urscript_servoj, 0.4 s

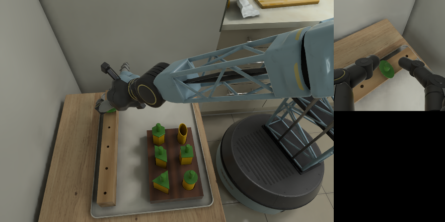R joints -30 68 -52 102 76 2 81, 829 -251 148, 41 -63 -66, -82 -58 5, 33, tips 0 -29 176, 30 123 158, 0 27 178, -30 125 157. Torso joints 572. Camera 844 246 709, -25 -53 -81, -92 40 2
servoj([-0.5310, 1.1937, -0.9147, 1.7788, 1.3338, 0.0416, 1.4219])
rq_move(200)
set_thumb([0.000, -0.029, 0.176])
set_index([0.030, 0.123, 0.158])
set_middle([0.000, 0.027, 0.178])
set_ring([-0.030, 0.125, 0.157])
set_torso([0.572])

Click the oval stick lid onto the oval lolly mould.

servoj([-0.5584, 1.2735, -0.9668, 1.7528, 1.3539, 0.0871, 1.4756])
set_thumb([0.000, -0.029, 0.175])
set_index([0.030, 0.124, 0.158])
set_middle([0.000, 0.026, 0.178])
set_ring([-0.030, 0.124, 0.157])
